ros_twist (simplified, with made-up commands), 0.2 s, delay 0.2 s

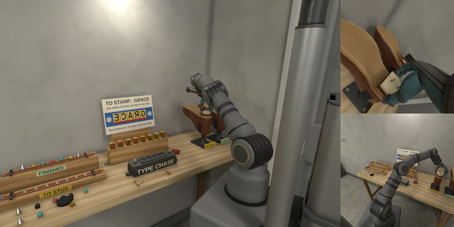R 455 -430 224, 0 0 -100, -20 -98 0, 63, tips 13 2 104, 18 78 105, 3 77 105. Base. Camera -108 665 527, 58 -77 -26, -79 -61 2

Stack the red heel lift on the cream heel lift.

twist: {linear: {x: 0.049, y: 0.135, z: 0.062}, angular: {x: 0.00, y: 0.00, z: 0.35}}
gripper: {position: 0.063}
thumb: {thumb_x: 0.000, thumb_y: 0.000, thumb_z: 0.000}
index: {index_x: 0.000, index_y: 0.000, index_z: 0.000}
middle: {middle_x: 0.000, middle_y: 0.000, middle_z: 0.000}
cmd_vel: {linear: {x: 0.000, y: 0.000}, angular: {z: 0.00}}
